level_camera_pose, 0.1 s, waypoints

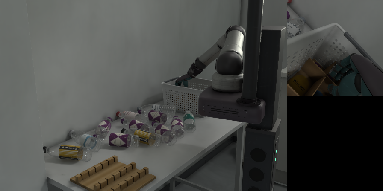R 223 610 2050, -3 100 3, -89 -4 45, 17, tips 15 31 125, 21 63 126, 4 63 126, -12 64 122, -28 66 110. Base. Camera 1453, -1 29 96, 100 2 0
R556652763497600503411496545017t500500500i500500500m500500500r500500500l500500500 B500500500

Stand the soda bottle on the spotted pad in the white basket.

R556641763497600503411496545018i499500500 B499500500
